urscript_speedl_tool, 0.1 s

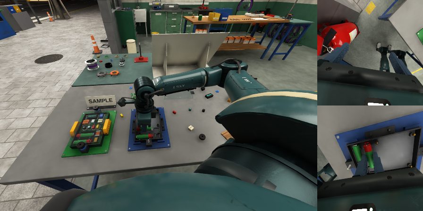R -64 432 309, -8 100 -1, -10 0 100, 17. L -568 239 -16, 0 100 0, 80 0 60, 110. Base. Head -37 44. Camera 476, 0 69 72, 100 0 0

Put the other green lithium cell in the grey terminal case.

speedl(in_tool([-0.010, 0.000, 0.008, 0.00, 0.00, 0.00]), a=5) # right
rq_move(255) # right
speedl(in_tool([0.000, 0.000, 0.000, 0.00, 0.00, 0.00]), a=5) # left
rq_move(0) # left
set_base([0.000, 0.000, 0.00])
set_head([0.00, 0.00])
